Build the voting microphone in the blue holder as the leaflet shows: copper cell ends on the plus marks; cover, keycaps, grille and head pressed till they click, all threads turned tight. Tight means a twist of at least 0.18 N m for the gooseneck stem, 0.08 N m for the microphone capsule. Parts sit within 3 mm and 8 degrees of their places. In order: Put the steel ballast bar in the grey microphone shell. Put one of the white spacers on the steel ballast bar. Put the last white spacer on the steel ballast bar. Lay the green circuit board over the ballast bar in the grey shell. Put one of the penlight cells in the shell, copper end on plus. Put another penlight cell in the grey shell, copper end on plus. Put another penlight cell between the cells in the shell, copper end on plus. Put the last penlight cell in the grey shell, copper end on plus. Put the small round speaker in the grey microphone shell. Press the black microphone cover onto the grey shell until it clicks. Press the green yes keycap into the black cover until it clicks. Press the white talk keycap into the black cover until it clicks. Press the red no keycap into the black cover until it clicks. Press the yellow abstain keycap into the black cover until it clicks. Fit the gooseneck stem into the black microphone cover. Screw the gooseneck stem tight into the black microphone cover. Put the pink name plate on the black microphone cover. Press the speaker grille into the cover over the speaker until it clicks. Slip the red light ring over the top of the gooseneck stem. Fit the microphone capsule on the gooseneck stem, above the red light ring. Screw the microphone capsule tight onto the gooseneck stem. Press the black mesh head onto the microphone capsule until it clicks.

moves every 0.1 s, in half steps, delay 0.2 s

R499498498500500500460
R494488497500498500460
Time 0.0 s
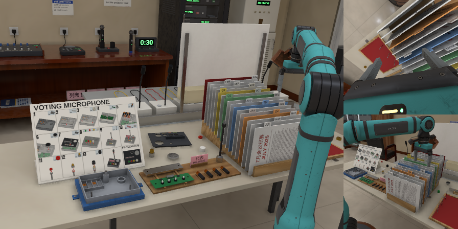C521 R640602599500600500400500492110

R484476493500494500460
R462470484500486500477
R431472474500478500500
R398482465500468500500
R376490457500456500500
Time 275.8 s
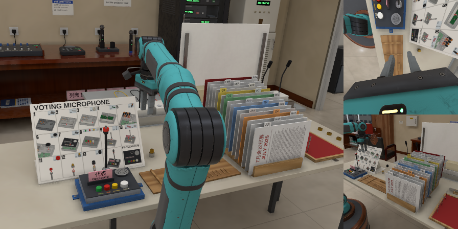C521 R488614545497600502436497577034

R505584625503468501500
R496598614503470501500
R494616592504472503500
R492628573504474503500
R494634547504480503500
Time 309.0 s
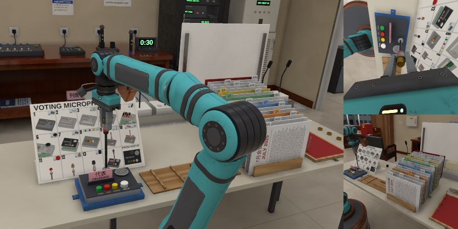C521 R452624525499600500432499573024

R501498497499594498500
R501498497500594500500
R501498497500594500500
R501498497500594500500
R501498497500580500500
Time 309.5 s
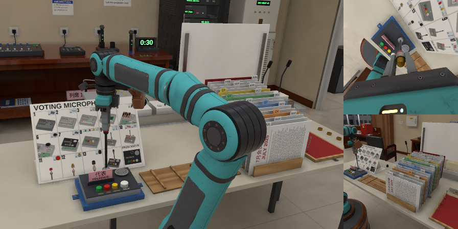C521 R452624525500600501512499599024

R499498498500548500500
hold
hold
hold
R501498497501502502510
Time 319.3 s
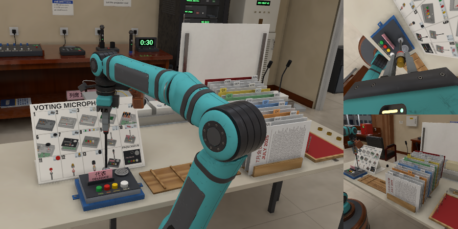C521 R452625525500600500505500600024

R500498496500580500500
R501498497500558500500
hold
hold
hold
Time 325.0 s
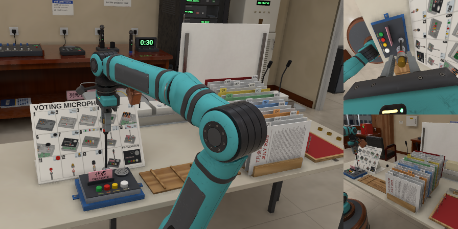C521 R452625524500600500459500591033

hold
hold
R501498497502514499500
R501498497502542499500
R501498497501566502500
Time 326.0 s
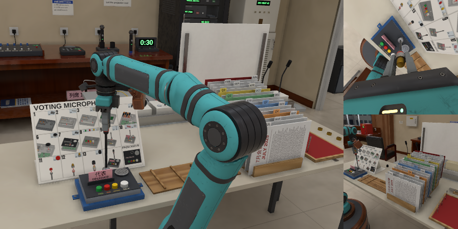C521 R452625525500600501511499599024

R501500497500570500500
R500498496500542500500
R501498497500518500500
hold
hold
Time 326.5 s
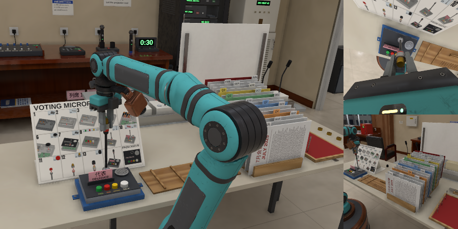C521 R452625524500600501558499582024

R499498498500500500510
R499498498500500500509
hold
hold
R501496497
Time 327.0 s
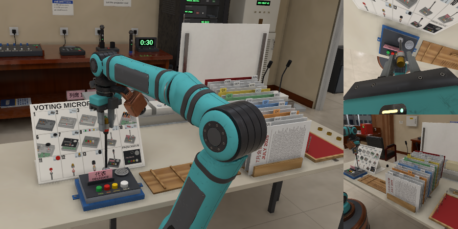C521 R452625524500600500558499581033

R501484497
R501466497
R499440498
R497414499501498502500
R491388505503494505500
R484370509504488507500
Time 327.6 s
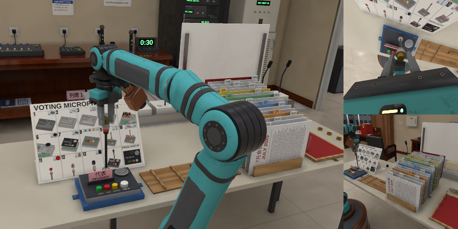C521 R452618524500600500558499581033

R469362519505482509500
R454362528506478511500
R434374541508476514500
R417388552509474516521
R400406564507472517500
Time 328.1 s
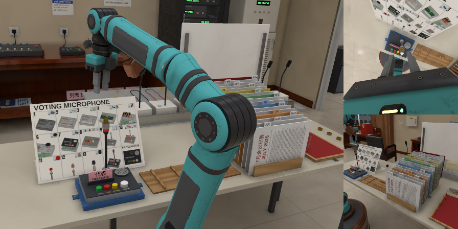C521 R446588528494600504548500588033

R389422572507472517500
R382442581506472519500
R382458588506470519500
R387474597504470520500
R395488608504470520500
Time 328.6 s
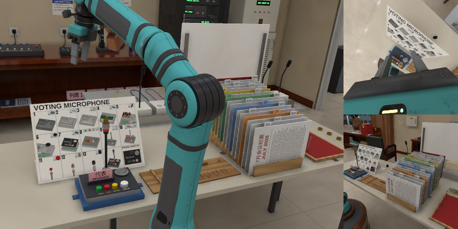C521 R422569544480598506528500596054

R417504619504472520500
R443516629503474519500
R487530630502476520500
R528544626501478518500
R565558610501482515500
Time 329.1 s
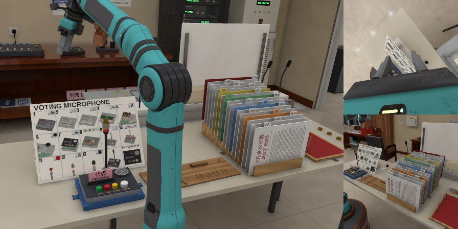C521 R403569571465594502506500600054

R585566597501486511500
R595576582501490506500
R601584572
R600592561
R599600555
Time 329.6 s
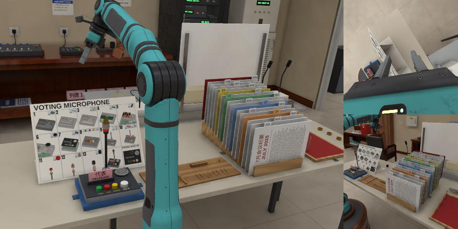C521 R418584594456590497492500600054

R591608550
R586614544
R578622537
R570628532
R560634526
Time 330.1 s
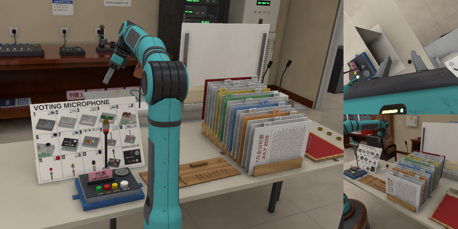C521 R439608607456590497492500600054

R551636522
R541640516
R533642514
R524638510
R517632506
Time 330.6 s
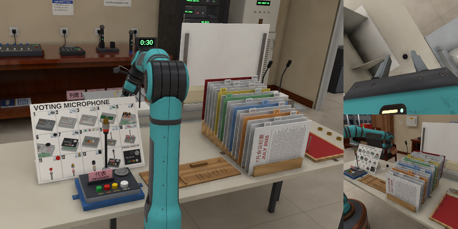C521 R451639613456590497492500600054

R511614503
R507592501
R504564498
R501542497
R501520497
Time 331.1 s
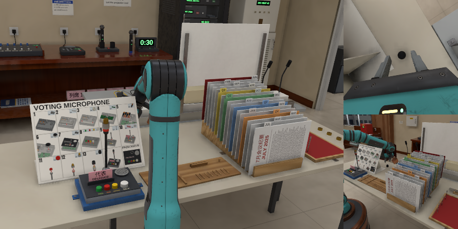C521 R454667614456590497492500600054

hold
hold
R500496500
hold
hold
hold
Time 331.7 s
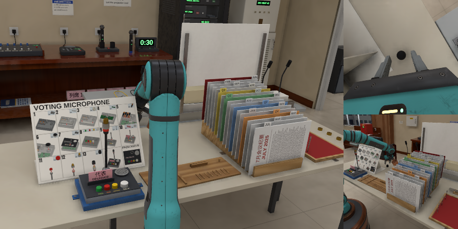C521 R454671614457590497493500600054

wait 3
R501522497
R500546496
R500552496
R500538496
R501518497
R502506499500500500467
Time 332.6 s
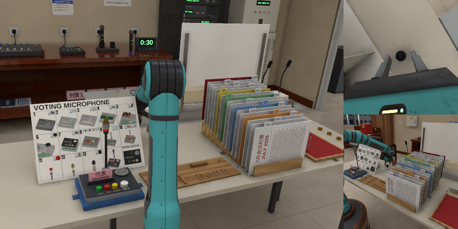C521 R454677614457590497493500600054

hold
hold
R499496498
R499494498
R499482498
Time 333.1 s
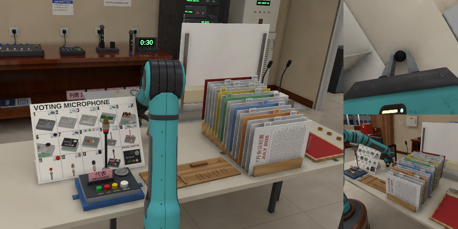C521 R454680614457590497493500600029

R502464499
R501436497501500502490
R502410499
R501384497
R500366500
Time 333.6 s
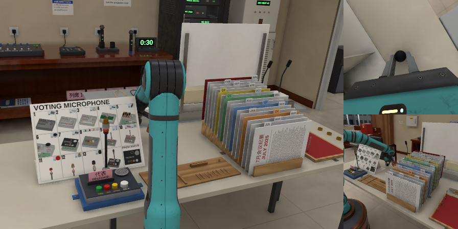C521 R454674614457590497493500600029

R499356498
R498352496
R497350490
R495350487
R493352479
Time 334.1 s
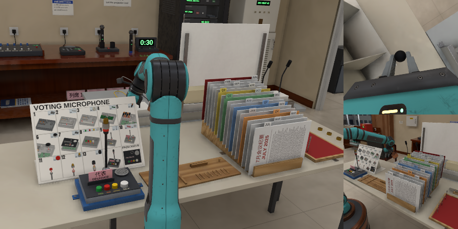C521 R454645614456590497493499600029

R491354471
R487358459
R481360449
R478366435
R474376423
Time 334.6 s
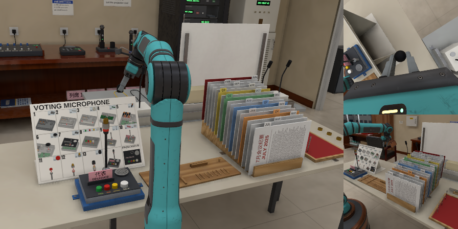C521 R452615610456590497493499600029

R472388408
R471400393
R473416380
R479430370
R487448364
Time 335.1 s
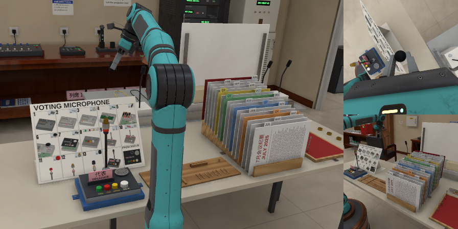C521 R447586593456590498493499600029

R496462356
R509478354
R519492352
R527516358
R533538365
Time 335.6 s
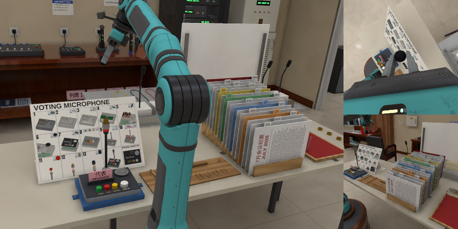C521 R443573560456590498493499600029

R534570383499500498500
R531594403
R523612430
R515616453
R509606475
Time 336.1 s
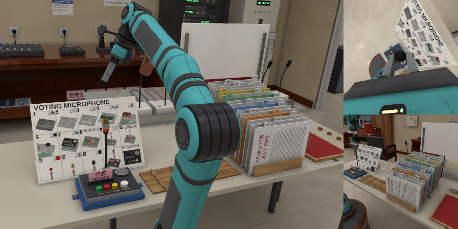C521 R450584531456590497493500600029

R505588488
R502562495
R501540497
R499520498
R500506500
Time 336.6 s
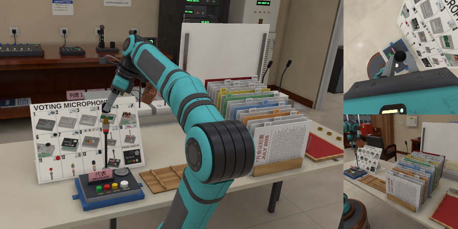C521 R452607525456590497493500600029

hold
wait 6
R497498499
R497502499
R498506501
R500510500
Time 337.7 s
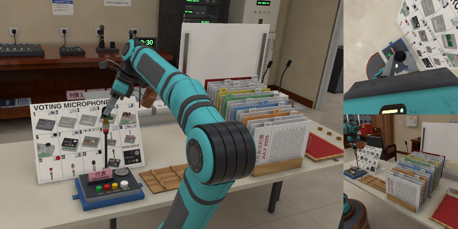C521 R452610525457590497493500600029

R500512500
R499512498
R499512498
R501510497
R502512499
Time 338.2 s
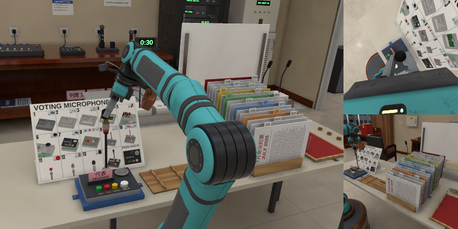C521 R452612525456590497493500600029

R502512499
R500512500
R499514498
R499516498
R500514500
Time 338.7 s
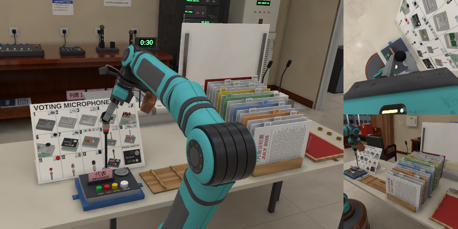C521 R452615525456590497493500600029

R500516500
R500516500
hold
R499508498
R499504498
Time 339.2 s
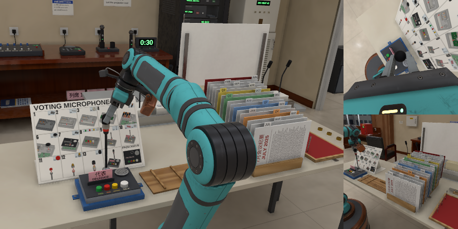C521 R452617525456590497493500600029

R499502498
R499498498
R500496500
hold
hold
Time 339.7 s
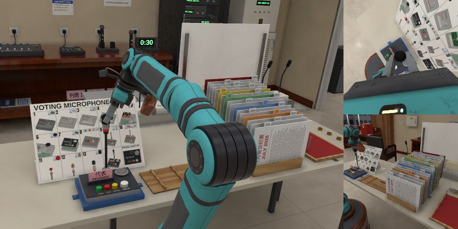C521 R452617525456590497493500600029

R501496497
hold
hold
hold
R500496500500500500510
R500496500500500500509
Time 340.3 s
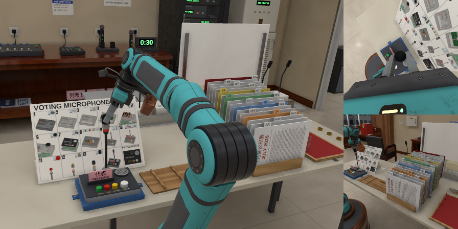C521 R452617525457590497493500600029

hold
hold
R501492497
R501478497
R499456498
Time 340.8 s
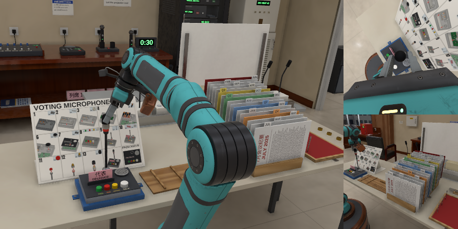C521 R452616525457590497493500600038

R499434498
R490422482
R476420452
R460434424
R453456410
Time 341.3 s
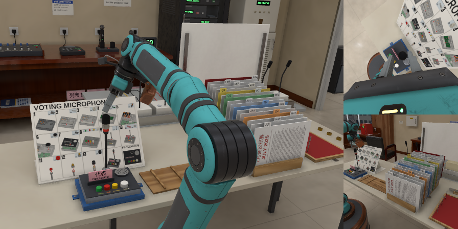C521 R451604523457590497493500600038

R452478408
R452490408
R453498410499500503522
R457506418
R462518432
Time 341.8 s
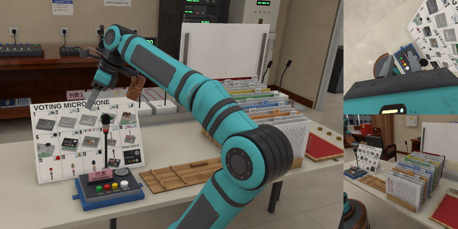C521 R441597505457590498493499600038

R471524452
R484524470
R492518486
hold
hold
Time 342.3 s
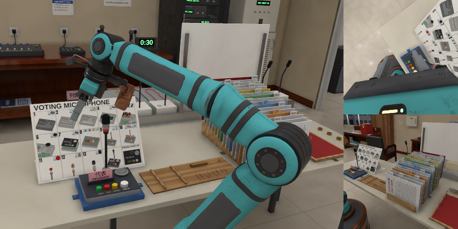C521 R434600491456590498494499600060

hold
hold
hold
hold
R498500501
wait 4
